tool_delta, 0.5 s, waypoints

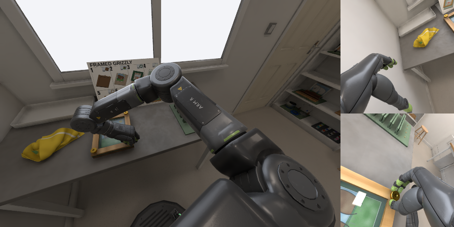R -169 494 297, 0 100 0, 97 0 23, 20, tips 15 27 125, 24 59 126, 6 63 125, -10 40 66, -21 40 59. L -480 194 -114, 0 100 0, 59 0 -81, 96, tips 15 12 123, 21 -106 124, 4 -106 125, -13 -107 122, -28 -104 102. Base. Head -36 41. Camera 542, 4 71 71, 100 -6 0

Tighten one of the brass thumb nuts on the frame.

R500499500501500543481t502522493i498491495m499489496r500500495l501501496 L500500500 B500501500
